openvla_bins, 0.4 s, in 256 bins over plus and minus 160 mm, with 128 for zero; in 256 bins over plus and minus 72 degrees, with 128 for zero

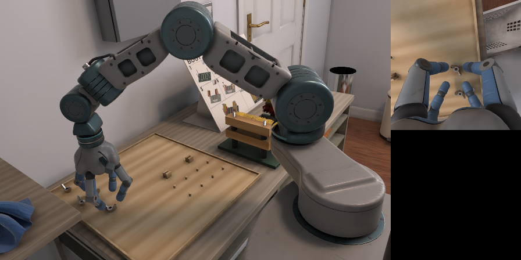R -230 168 835, 9 88 47, -98 0 19, 50, tips 0 -35 157, 34 0 157, 0 34 157, -34 0 157. Base. Camera 584, -8 -88 -47

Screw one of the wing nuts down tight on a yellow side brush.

129 147 137 128 129 128 80 128 128 128 128 128 128 128 128 128 128 128 128 128 128 128
